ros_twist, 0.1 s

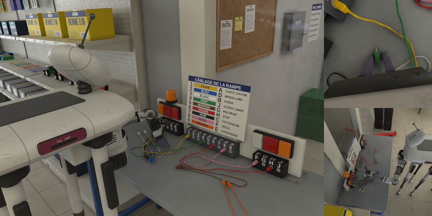R 742 209 15, 28 -31 -91, -74 -67 0, 28. Base. Camera -255 -865 800, 63 69 -35, 72 -69 -6

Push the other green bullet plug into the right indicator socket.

twist: {linear: {x: 0.000, y: 0.000, z: 0.000}, angular: {x: 0.00, y: 0.00, z: 0.00}}
gripper: {position: 0.000}
cmd_vel: {linear: {x: 0.000, y: 0.000}, angular: {z: 0.00}}
